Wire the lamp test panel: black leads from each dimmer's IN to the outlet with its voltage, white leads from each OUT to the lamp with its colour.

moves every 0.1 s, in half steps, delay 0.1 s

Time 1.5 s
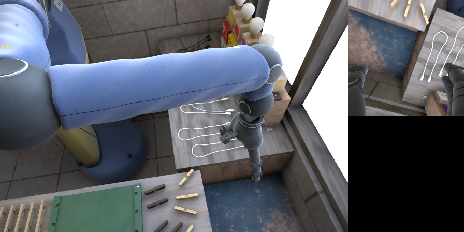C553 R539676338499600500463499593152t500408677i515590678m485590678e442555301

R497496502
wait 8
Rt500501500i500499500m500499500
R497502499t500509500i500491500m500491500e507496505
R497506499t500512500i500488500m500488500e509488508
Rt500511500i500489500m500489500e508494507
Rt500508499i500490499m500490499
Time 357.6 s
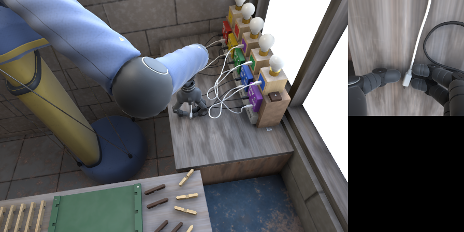C553 R499726416500600494600500509019t500478658i515520659m485521660e477583331

R505498501500522500500i500496501m500495500e506498506
R505498501498520501500t500504500i500496501m500495500
R503498501498512501500i500496501m500495500
Rt500498500i500496501m500495500
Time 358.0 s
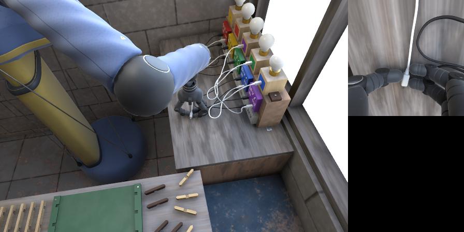C553 R500726416499600494600501495008t500484659i515514659m485515660e478583332

R497498499499502498500t500502499i500498500m500497499
Rt500510494i500493496m500492495
Rt500518490i500488493m500487492
Rt500518489i500487493m500486492
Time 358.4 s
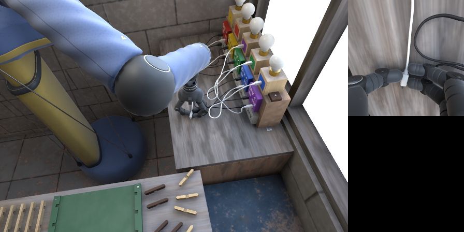C553 R500726416499600494600500493006t500483658i515512659m485513660e478583332

Rt500518489i500487493
Ri500487493m500485492
hold
hold
hold
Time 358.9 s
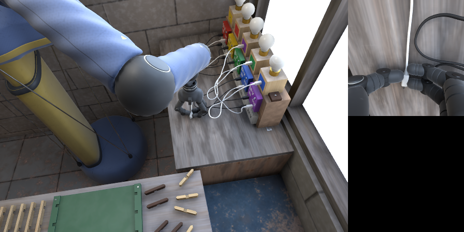C553 R500726416499600493600500493004t500485658i515511659m485513660e478583332

hold
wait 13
R491490501
R483480503500498500500
R472460507500492500500
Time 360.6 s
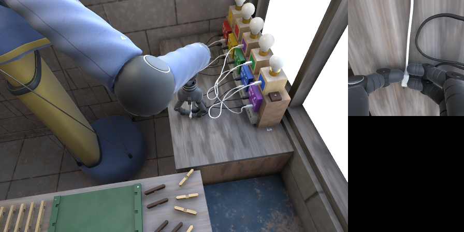C553 R499725416499600493600501494004t500485658i515511659m485513660e477582331

R464442514500484500500
R464426525500474500500
R467416540498466501500
R476412551498458501500e526472522
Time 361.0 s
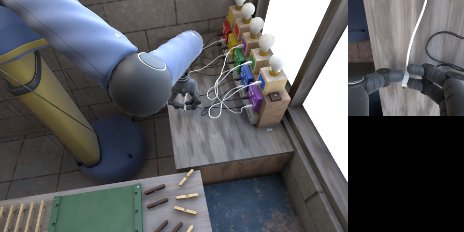C553 R492713419501600494600500508004t500485658i515511659m485513660e477579329

R485412559498452501500
R493416564498448501500
R497422566497446502500
R501428571496446500500
